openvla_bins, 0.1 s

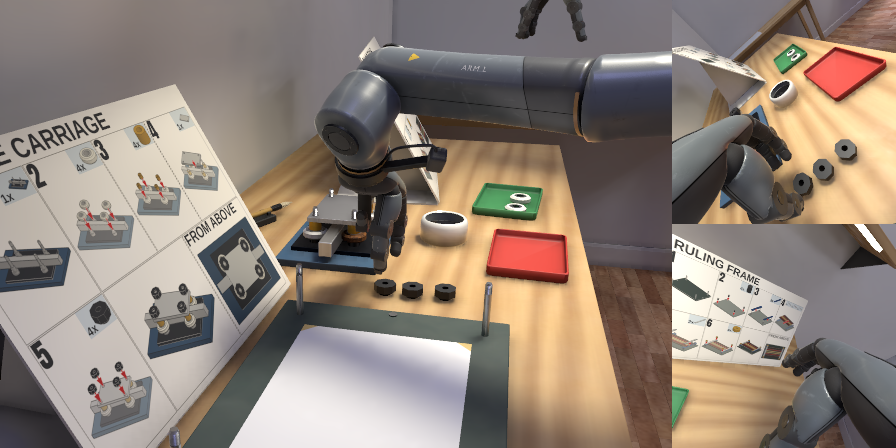R 411 -364 1321, 0 94 34, -74 -23 64, 96, tips 17 -13 122, 29 106 123, 6 107 125, -18 107 121. L 63 37 893, 0 94 33, -25 32 -92, 41, tips 16 -18 124, 26 -75 125, 6 -75 125, -13 -40 67. Camera 395, 0 -94 -34

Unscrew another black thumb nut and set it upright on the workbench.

128 128 128 128 128 128 255 128 128 128 128 128 128 128 128 128 128 128 128 129 137 132 128 128 128 103 128 126 128 128 129 128 128 130 128 128 128 128
